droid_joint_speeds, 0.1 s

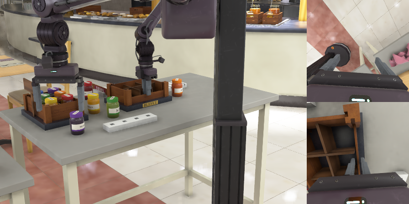R joints 72 88 -124 119 -42 -23 69, 239 -370 64, 0 0 -100, -67 74 0, 18. L joints 119 80 -129 107 -79 2 -156, 401 422 244, 0 0 -100, 100 -2 0, 110. Torso joints 903. Base. Camera 45 1484 586, 8 -95 -29, -100 -8 -2

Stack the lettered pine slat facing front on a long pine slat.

[0.29, 0.42, 0.47, 0.33, -0.82, 0.20, -0.13, 0.84, 0.00, -0.02, 0.00, -0.01, 0.00, 0.01, 0.00, 0.00, -0.001, 0.000, 0.000, 0.00]
